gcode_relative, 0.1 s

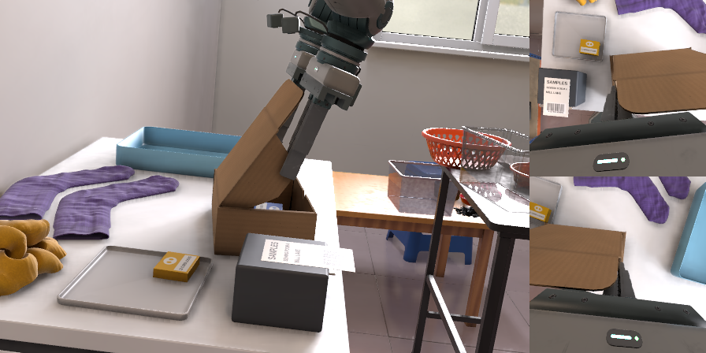R 512 -208 139, 30 7 -95, 13 -99 -3, 2. L 477 -8 139, 31 4 -95, 22 -98 3, 2. Camera 463 955 374, 5 -97 -25, -99 -8 9

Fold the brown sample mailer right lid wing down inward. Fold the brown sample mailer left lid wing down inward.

T1 G91 G1 X-2.2 Y-0.1 Z-4.6 A0.5 B-2.3 C-0.5 S3.9
T2 G91 G1 X-2.1 Y-0.4 Z-4.6 A0.6 B-2.5 C0.1 S3.9
